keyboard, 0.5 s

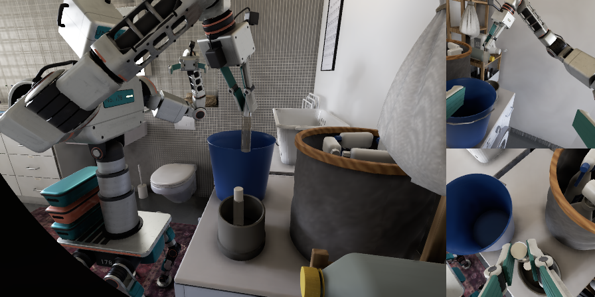R 57 73 568, 34 86 38, 74 0 -67, 20. L -154 -12 1046, 7 26 -96, -100 1 -7, 144. Camera 445, 0 32 95, 100 1 0

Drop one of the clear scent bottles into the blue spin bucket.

R> d25 r8 w110 e8 j1 x20
